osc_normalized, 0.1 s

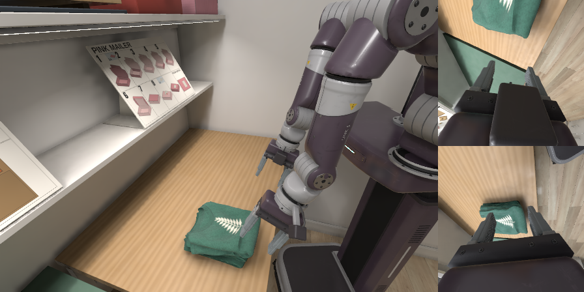R 360 24 946, 32 3 -95, -86 43 -28, 69. L 439 255 947, 46 5 -88, -84 34 -42, 67. Base. Camera 521 579 1410, 1 -86 -52, -100 1 -4

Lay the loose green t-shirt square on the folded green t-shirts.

[0.002, -0.017, 0.006, 0.006, 0.016, 0.011, -0.47, 0.010, 0.008, 0.004, 0.000, 0.000, 0.000, -0.49, 0.000, 0.000, 0.000]
